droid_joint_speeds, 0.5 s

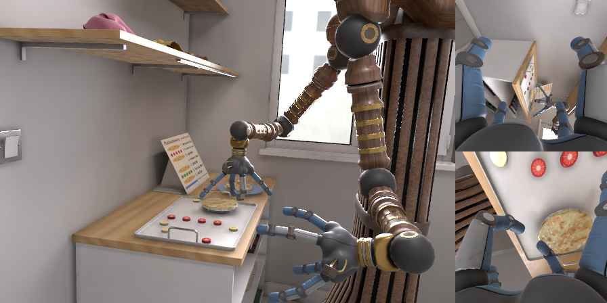R joints 47 44 -109 114 41 -95 134, 463 -49 84, 0 -1 -100, 47 -88 0, 42, tips 0 -30 163, 146 0 157, 0 31 163, -146 0 157. L joints 25 -14 64 96 88 -106 131, 239 561 143, 92 -31 -25, 39 62 67, 195, tips 0 110 179, 110 0 179, 0 -110 179, -110 0 179. Torso joints 519. Base. Camera 213 1417 512, 20 -97 -16, -98 -21 5

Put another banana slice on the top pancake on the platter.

[-0.69, -0.23, 0.41, -0.30, -0.12, -0.10, 0.40, 0.79, 0.000, 0.000, 0.000, 0.000, 0.000, 0.000, 0.000, 0.000, 0.000, 0.000, 0.000, 0.000, 0.00, 0.00, 0.00, 0.00, 0.00, 0.00, 0.00, 0.00, 0.000, 0.000, 0.000, 0.000, 0.000, 0.000, 0.000, 0.000, 0.000, 0.000, 0.000, 0.000, 0.000, 0.000, 0.000, 0.000]
